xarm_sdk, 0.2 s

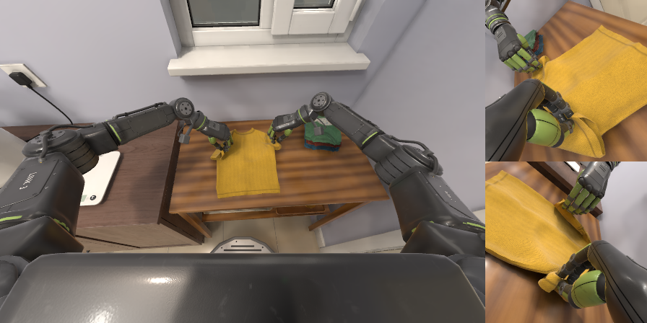R 550 -144 46, 1 11 -99, 6 99 11, 0, tips 16 43 122, 22 57 125, 4 55 125, -12 52 122, -28 54 109. L 503 83 52, 1 -4 -100, -1 100 -4, 0, tips 16 -44 122, 21 -58 125, 5 -56 124, -12 -54 122, -28 -56 109. Base. Head 0 57. Camera 94 0 597, 54 0 -84, 0 -100 0
right.set_servo_cartesian([550.3, -144.3, 46.3, 173.5, 0.1, 176.4])
right.set_gripper_position(0)
right.move_thumb(16.0, 42.8, 122.3)
right.move_index(21.6, 56.9, 125.1)
right.move_middle(4.0, 54.7, 124.6)
right.move_ring(-12.3, 51.8, 121.9)
right.move_little(-27.8, 54.3, 109.4)
left.set_servo_cartesian([502.7, 82.8, 52.0, -177.9, 0.5, -179.3])
left.set_gripper_position(0)
left.move_thumb(15.6, -43.7, 121.6)
left.move_index(20.6, -57.9, 124.8)
left.move_middle(4.5, -55.8, 124.2)
left.move_ring(-12.1, -54.4, 121.8)
left.move_little(-28.0, -56.3, 109.1)
base.move(0.0, 0.0, 0.0)
head.move(0.0, 57.4)

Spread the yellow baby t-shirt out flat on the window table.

right.set_servo_cartesian([551.4, -144.5, 55.1, 173.5, 0.1, 176.4])
right.move_thumb(16.1, 50.9, 119.4)
right.move_index(21.0, 50.3, 122.9)
right.move_middle(4.1, 53.4, 124.1)
right.move_ring(-12.3, 52.5, 121.9)
right.move_little(-27.0, 53.5, 109.4)
left.set_servo_cartesian([505.7, 87.7, 62.9, -177.9, 0.5, -180.8])
left.set_gripper_position(1)
left.move_thumb(16.4, -49.2, 119.4)
left.move_index(20.6, -51.5, 123.0)
left.move_middle(4.5, -54.0, 124.2)
left.move_ring(-12.1, -53.2, 121.8)
left.move_little(-28.0, -55.2, 109.1)
base.move(-0.2, 0.0, 0.0)
